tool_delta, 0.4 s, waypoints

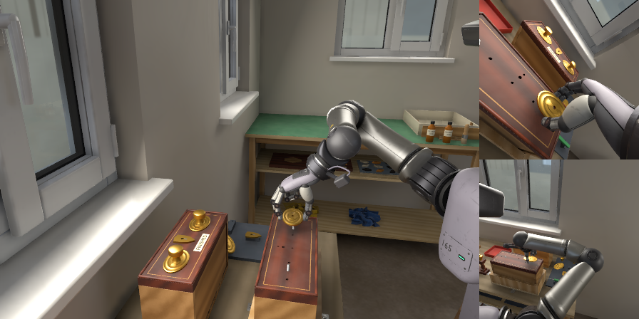R 121 397 732, 0 100 0, -98 0 20, 42, tips 13 11 104, 20 65 105, 5 66 105, -8 36 47. Base. Camera 603, 0 34 94, 100 0 0

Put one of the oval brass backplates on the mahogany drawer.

R504497505500500501486t501513498i500493499m500493498r500499501 B500500500
